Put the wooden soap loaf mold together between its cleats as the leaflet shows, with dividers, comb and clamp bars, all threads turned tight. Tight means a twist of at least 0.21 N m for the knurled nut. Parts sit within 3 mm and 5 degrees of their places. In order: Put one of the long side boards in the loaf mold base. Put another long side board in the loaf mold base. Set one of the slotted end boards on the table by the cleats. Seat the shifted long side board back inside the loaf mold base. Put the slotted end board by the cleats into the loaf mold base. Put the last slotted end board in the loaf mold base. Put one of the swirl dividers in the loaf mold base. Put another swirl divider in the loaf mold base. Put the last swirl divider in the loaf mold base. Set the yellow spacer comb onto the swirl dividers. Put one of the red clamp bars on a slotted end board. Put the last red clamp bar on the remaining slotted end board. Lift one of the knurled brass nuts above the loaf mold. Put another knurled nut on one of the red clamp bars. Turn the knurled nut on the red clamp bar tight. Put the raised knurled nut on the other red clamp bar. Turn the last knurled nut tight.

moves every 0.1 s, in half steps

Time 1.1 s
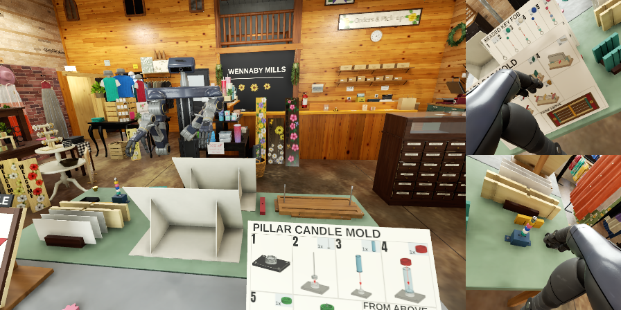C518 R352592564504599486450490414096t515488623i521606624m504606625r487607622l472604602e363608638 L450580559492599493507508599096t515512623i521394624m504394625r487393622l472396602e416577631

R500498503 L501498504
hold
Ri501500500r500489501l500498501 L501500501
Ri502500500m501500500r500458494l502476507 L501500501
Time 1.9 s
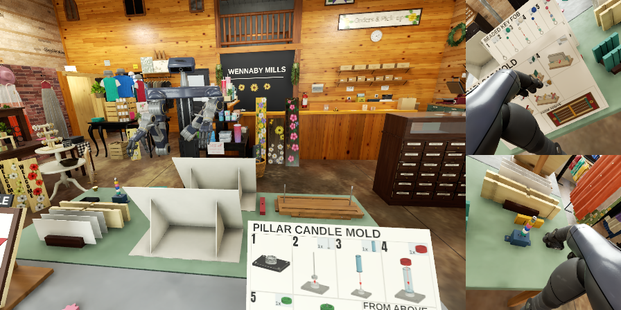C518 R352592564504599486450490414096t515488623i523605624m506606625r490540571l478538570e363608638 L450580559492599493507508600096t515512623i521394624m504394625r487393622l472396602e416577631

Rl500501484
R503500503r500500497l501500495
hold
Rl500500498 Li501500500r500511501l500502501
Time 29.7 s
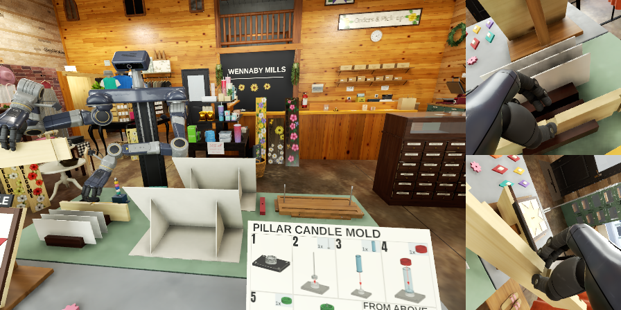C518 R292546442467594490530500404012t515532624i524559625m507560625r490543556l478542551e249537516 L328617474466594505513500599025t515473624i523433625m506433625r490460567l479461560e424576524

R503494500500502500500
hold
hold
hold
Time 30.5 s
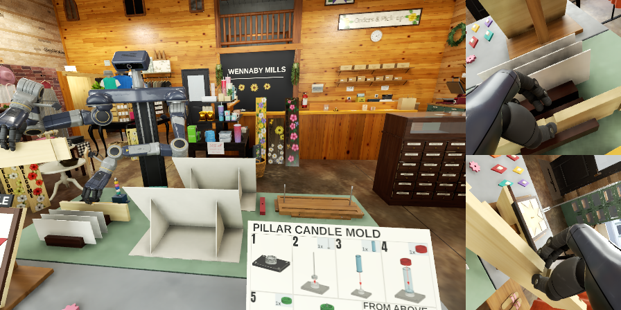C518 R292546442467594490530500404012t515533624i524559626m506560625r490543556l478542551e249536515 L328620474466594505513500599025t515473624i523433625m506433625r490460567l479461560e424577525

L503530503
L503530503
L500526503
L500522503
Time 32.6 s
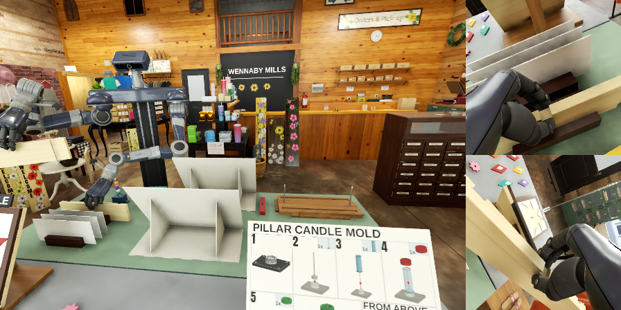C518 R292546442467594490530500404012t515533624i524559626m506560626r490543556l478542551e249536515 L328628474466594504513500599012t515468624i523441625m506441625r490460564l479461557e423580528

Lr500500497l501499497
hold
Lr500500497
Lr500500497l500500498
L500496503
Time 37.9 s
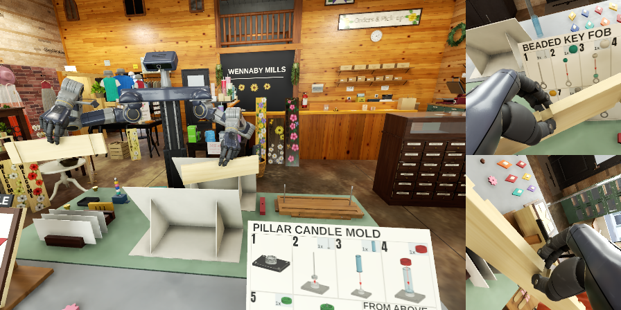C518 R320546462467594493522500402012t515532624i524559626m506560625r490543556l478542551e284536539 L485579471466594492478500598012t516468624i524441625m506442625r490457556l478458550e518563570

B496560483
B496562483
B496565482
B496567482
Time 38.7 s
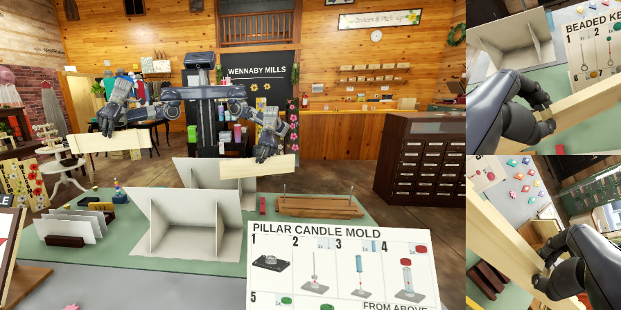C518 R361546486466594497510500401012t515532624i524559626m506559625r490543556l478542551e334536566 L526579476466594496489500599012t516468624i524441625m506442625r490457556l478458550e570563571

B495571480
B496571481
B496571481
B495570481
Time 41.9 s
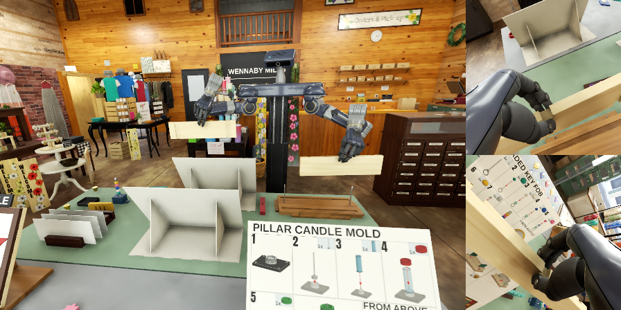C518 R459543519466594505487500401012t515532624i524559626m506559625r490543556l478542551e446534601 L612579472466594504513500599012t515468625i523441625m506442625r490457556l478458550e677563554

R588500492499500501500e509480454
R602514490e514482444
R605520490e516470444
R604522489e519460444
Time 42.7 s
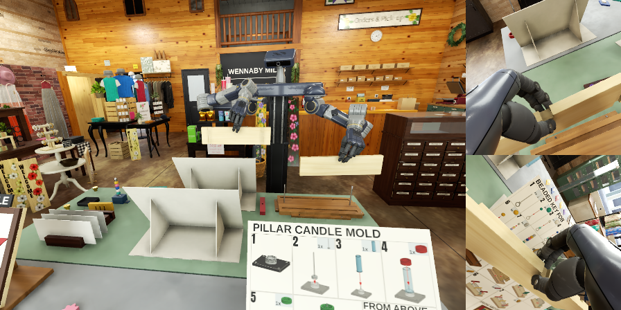C518 R502552513465593504487499401012t515531624i524558626m506559624r490543556l478542551e456521575 L613579472466594504513500599012t515468625i523441625m506442625r490457556l478458550e677563554

R599534490499500499500e557468429
R599536490e562468432
R598538491497500500500t500510497m500497499e572482428
R597540493e579502427
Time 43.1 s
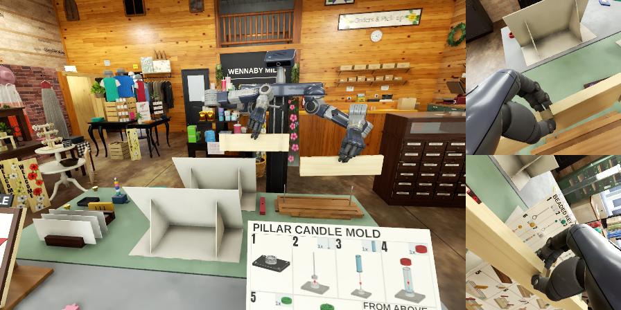C518 R524560510464593503487498401012t515531624i524558626m506559625r490543556l478542551e471515559 L613579472466594504513500599012t515468625i523441625m506442625r490457556l478458550e677563554

R597544493e581516431
R594546492e587504441
R592548491e588496451
R591550492e588510457
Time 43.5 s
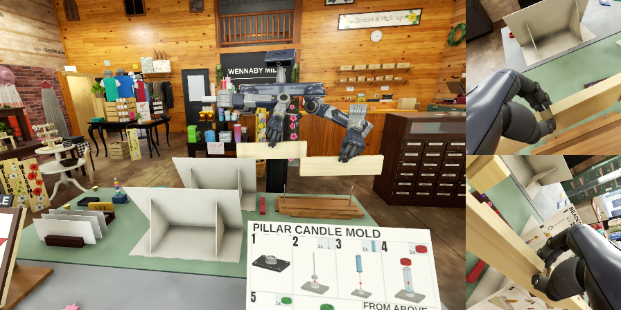C518 R545571508464593502487497401012t515532624i524558626m506559625r490543556l478542551e490516546 L613579472466594504513500599012t515468625i523441625m506442625r490457556l478458550e677563554

R589552494499498501500e594528460
R588552492e592534467
R587554491497500500500e593540474
R585556492e587542482
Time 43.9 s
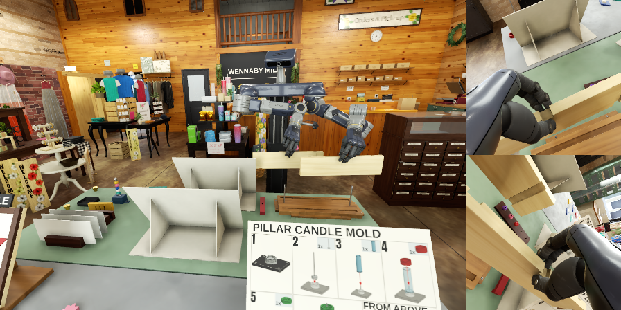C518 R565584505463593502487497401012t515532624i524558626m506559625r490543556l478542551e510523539 L613579472466594504513500599012t515468625i523441625m506442625r490457556l478458550e677563554

R587558494e594542490
R585558492497500500500e592544497
R584558493e590540504
R581560493e593542512
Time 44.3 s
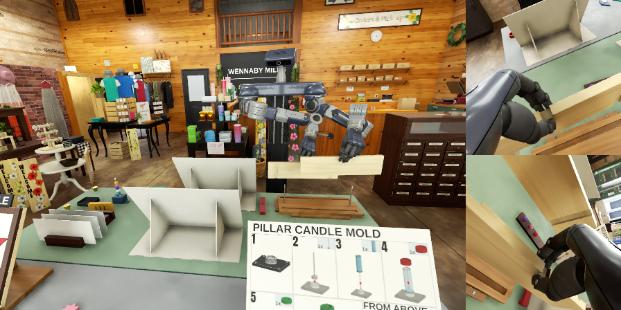C518 R585597503463593501487496401012t515532624i524558626m506559625r490543556l478542551e531532538 L613579472466594504513500599012t515468625i523441625m506442625r490457556l478458550e677563554

R575560493
R563560494
R538562497t502510497m500496498
R520562501
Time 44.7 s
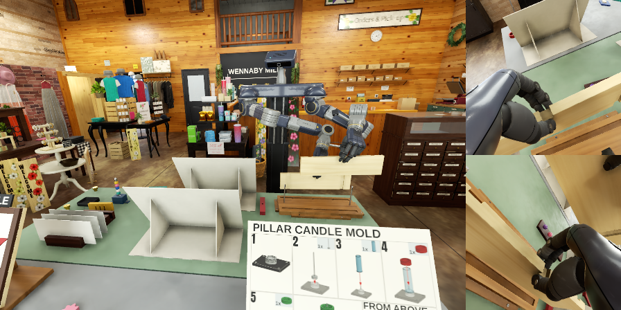C518 R599612501463593501487496401012t515532624i524558626m506559625r490543556l478542551e546542542 L613579472466594504513500599012t515468625i523441625m506442625r490457556l478458550e677563554

R506552500
R500538503
R497518503
hold
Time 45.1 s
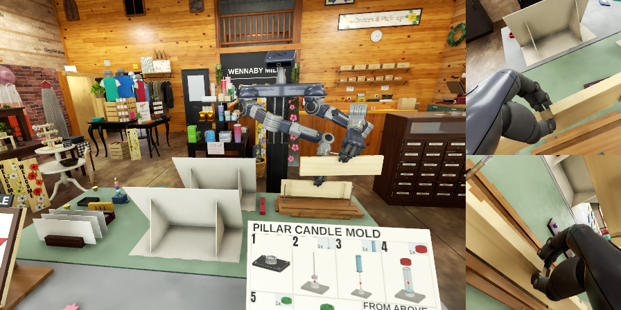C518 R600621501463593501487495401012t516532624i524558626m507559625r490543556l478542551e549548544 L613579472466594504513500599012t515468625i523441625m506442625r490457556l478458550e677563553

hold
hold
hold
hold
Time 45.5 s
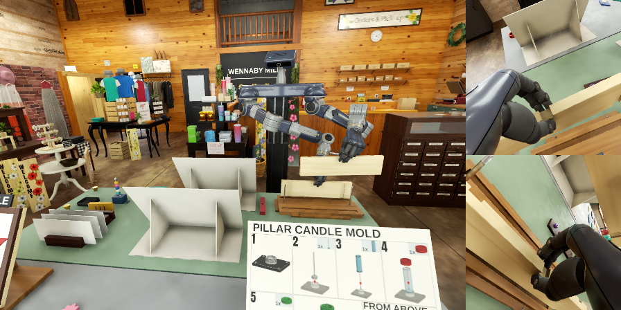C518 R600621501463593500487495401012t516532624i524558626m507559625r490543556l478542551e549548544 L613579472466594504513500599012t515468625i523441625m506442625r490457556l478458550e677563554

R494494503
hold
hold
hold
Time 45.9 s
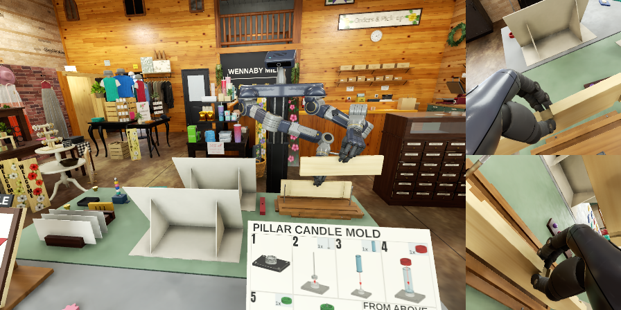C518 R599621501463593500487495401012t516532624i524558626m507559625r490543556l478542551e548548544 L613579472466594504513500599012t515468625i523441625m506442625r490457556l478458550e677563554

R497502503500500503500
R497506503
R497508503501502501500
R497506503501502501500t500510498
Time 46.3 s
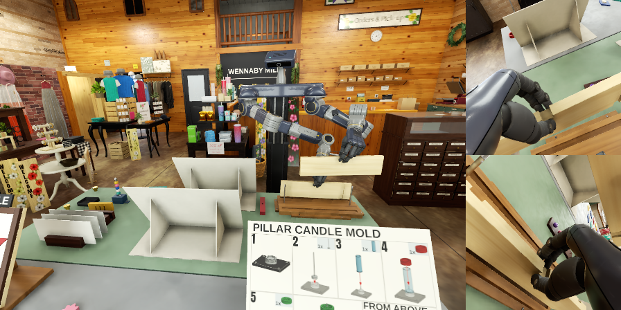C518 R599622501462592501486496401012t516532624i524558626m507559625r490543556l478542551e549549545 L613579472466594504513500599012t515468625i523441625m506442625r490457556l478458550e677563554

R497504503501500501500
hold
R498500504
R498502504
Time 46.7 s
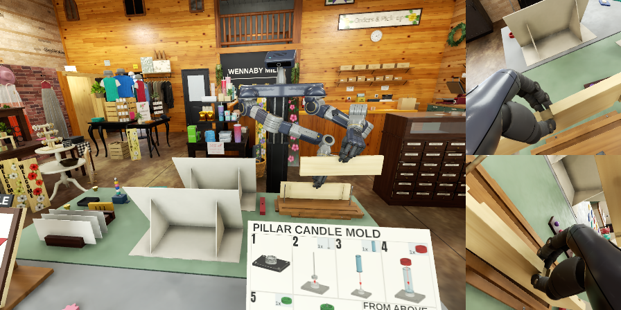C518 R599623501461592502486496401012t515532625i524558626m507559625r490543556l478542551e550550545 L613579472466594504513500599012t515468625i523441625m506442625r490457556l478458550e677563554

R497504503
R499504501
R501502501
R503500503
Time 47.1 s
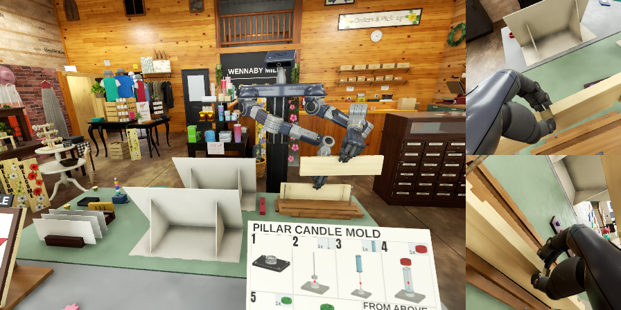C518 R599625501461592502486496401012t515532625i524558626m507559625r490543556l478542551e550551545 L613579472466594504513500599012t515468625i523441625m506442625r490457556l478458550e677563554

R500500503500500497500
R496502504499500496500
R494502503499500496500
R496502504
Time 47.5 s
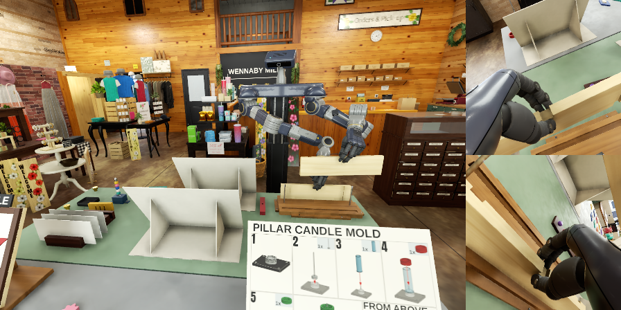C518 R599626501463593502486496401012t515532625i524558626m507559625r490543556l478542551e549551545 L613579472466594504513500599012t515468625i523441625m506442625r490457556l478458550e677563554

hold
hold
R497498503
hold
R497500503t500508498i499496499m500498500
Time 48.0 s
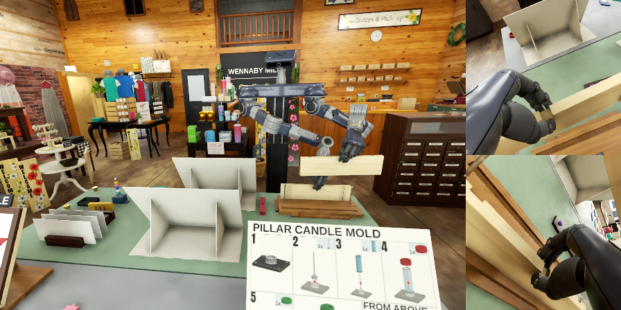C518 R599626501463593502486496401012t515532625i524558626m507559625r490543556l478542551e549551545 L613579472466594504513500599012t515468625i523441625m506442625r490457556l478458550e677563554

Rt500503500i500499500m500499500
Rt500499500i500501500m500501500
Rt500498500i500502500m500502500
Rt500496500i500503500m500503500 Lt500489496i500502499
Rt500496500i500504500m500504500
Rt500496500i500506500m500505500r500498504l500499504
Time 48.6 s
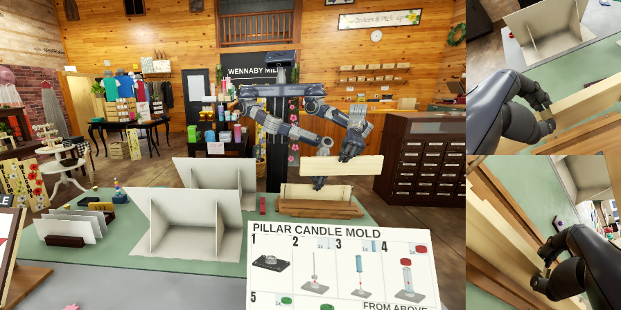C518 R599626501463593502486496401019t515528625i524562626m507563625r490543556l478542551e549551545 L613579472466594504513500599012t515468625i524440625m506442625r490457556l478458550e677563553

Rr500499504l500499503
Rt500499499r500498507l501498506
Rt500500499l501499503
R497494503r500500504l500500503
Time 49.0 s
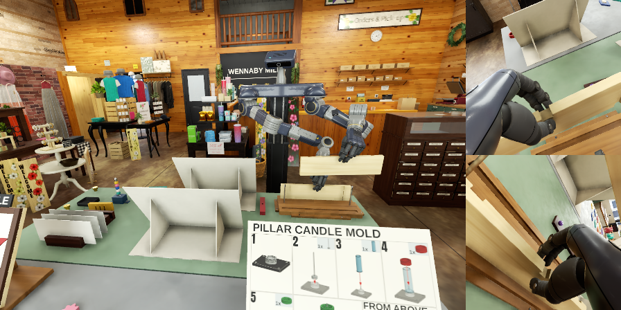C518 R599626501463593502486496401025t515526624i524567626m507566625r490541562l478540556e549551545 L613579472466594504513500599012t515468624i524440625m506442625r490457556l478458550e677563554

R497478503r500500502l500500502
R500458503r500500502
R497438503r500500502e493462490
R491424505r500500502l501500501 L496500504
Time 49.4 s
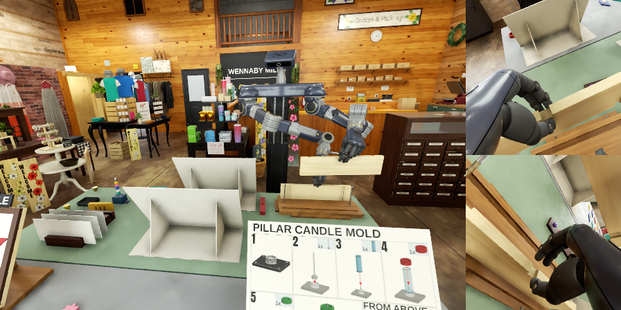C518 R599618501463593502486496401025t515526624i524567626m507566625r490541565l478540558e547546543 L613579472466594504513500599012t515468624i524440625m506442625r490457556l478458550e677563554

R477424508 L488516505
R457432510500498500500i500499499 L481538506500502500500
R432442511t500501500 L471562507
R413454515e410466482 L461582508500504500500e481542512
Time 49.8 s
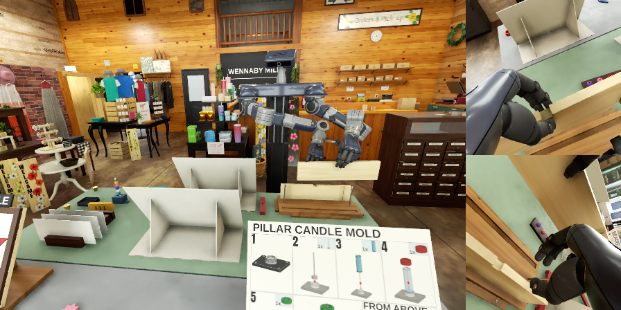C518 R590603503464593501487496401025t515526624i524566625m507566625r490541566l479540559e535538539 L610588472465594505514500599012t515468624i524440625m506442625r490457556l478458550e675568555

R402460517503498500500e401466488 L457592510e477544513
R396462520e395470496 L457594510499504501500e474544516
R395462518500498500500e395472504 L460592510499504501500e473542514
R396464517500498500500e396472514 L463586510499504501500e471538510
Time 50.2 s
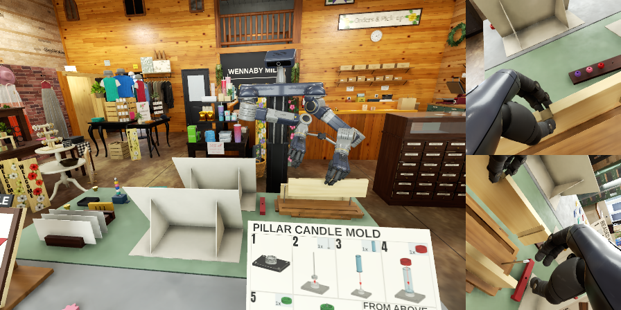C518 R568595506464593500489496401024t515527624i524566625m507566625r490541566l479540559e512531538 L600609474465594506517500599012t515468624i524440625m506442625r490457556l478458550e670578559

R397466519e396472523 L469568507e476528506
R396466520501498501500e398470531 L476548506500500500500
R395468518e396476541 L488524505
R395470518503498500500e396478552
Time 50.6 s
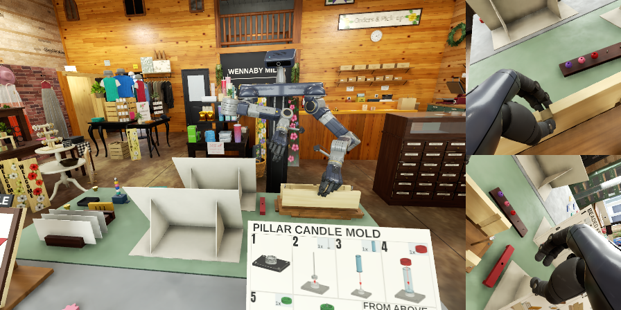C518 R545588509464593500491496401024t515527624i524566625m507566625r490541566l479540559e489525545 L595621475465593506518500598012t515468624i524440625m506442625r490457556l478458550e666583560

R395470518e398474564
R395472518500498500500e405476574
R395474518500498500500e407478585
R395476518500498500500e414480596
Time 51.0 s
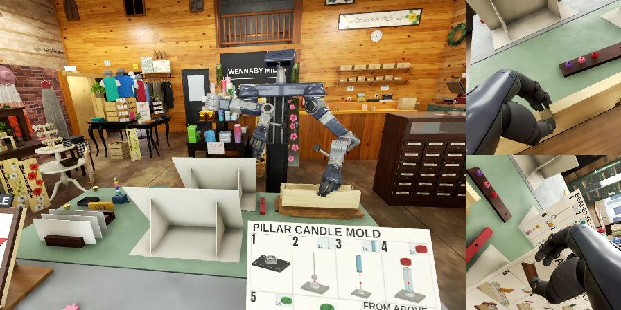C518 R522582513464593500492497400024t515527624i524566625m507566625r490541566l479540559e468520561 L595621475465593506518500598012t515468624i524440625m506442625r490457556l478458550e666583560

R395480518501498499500e422504602
R393482520503498500500e426526609
R393482520500498500500e439522614
R392484518500498500500e456508614
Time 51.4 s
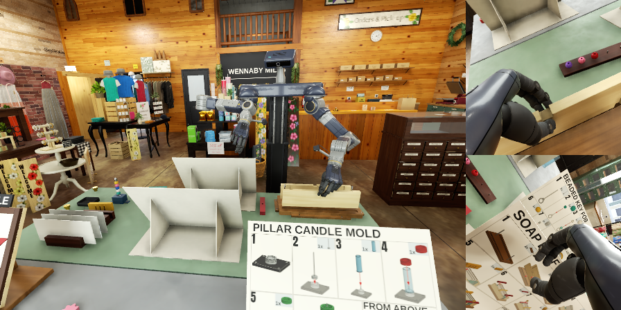C518 R499578516465594500494498400024t515527624i524566625m507566625r490541566l479540559e451522585 L595621475465593506518500598012t515468624i524440625m506442625r490457556l478458550e666583560

R393488520500498500500e469502613
R393488520500498500500e480504608
R393490520500498500500e489506600
R392494518500498500500e496506590
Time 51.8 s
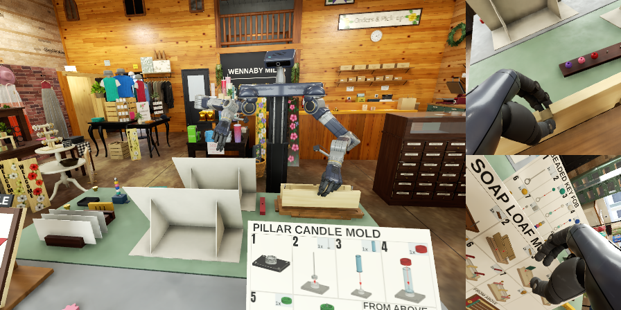C518 R475576520465594500496499400024t515527624i524566625m507566625r490541566l479540559e446523610 L595620475465593506518500598012t515468624i524440625m506442625r490457556l478458550e666583560

R392496518500496500500
R393496520
R395498518501498501500
R395498518501498501500e505512541
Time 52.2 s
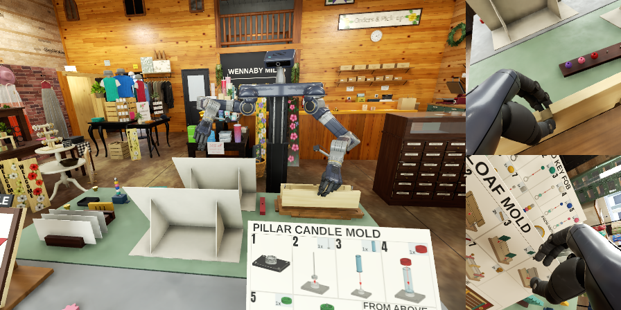C518 R451575524465594500498499400024t515527624i524566625m507566625r490541566l479540559e447526625 L595621475465593506518500598012t515468624i524440625m506442625r490457556l478458550e666583560

R395500518500498500500e506508533
R393502520500498500500e503518521
R396502520500496500500e502522514
R404502517e500520503
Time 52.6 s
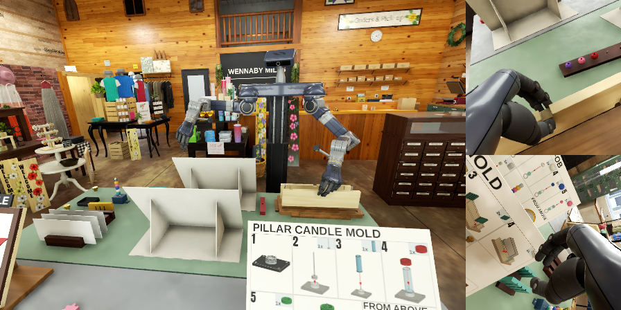C518 R427576527466594500500500400024t515527624i524566625m507566625r490541566l479540559e448529631 L595621475465593506518500598012t515468624i524440625m506442625r490457556l478458550e666583560

R423502514e499516499
R447500511 L501496501
R474500507
hold
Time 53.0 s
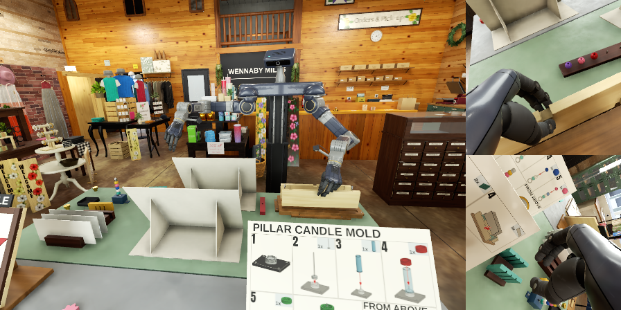C518 R414576529466594499500500400024t515527624i524566625m507566625r490541566l479540559e448532631 L595621475465593506518500598012t515468624i524440625m506442625r490457556l478458550e666582560

R501496501
hold
hold
R503498503 L503502503497500500500
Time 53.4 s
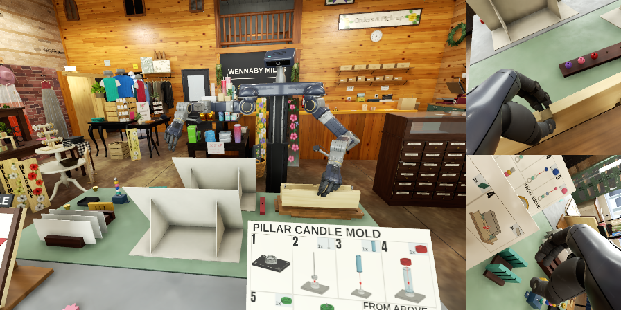C518 R414576529466594499500500400024t515527624i524566625m507566625r490541566l479540559e448532631 L595621475465593506518501598012t515468624i524440625m506442625r490457556l478458550e666582560

L506506503494500500500
L506508503494500500500
L506508503493500498500
hold
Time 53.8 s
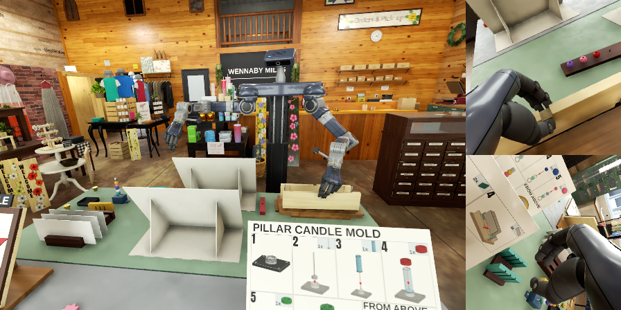C518 R414576529466594499500500400024t515527624i524566625m507566625r490541566l479540559e448532631 L596623475466594502518505598012t515468624i524440625m506442625r490457556l478458550e665584563

L503500503
L501500501
hold
L501500501
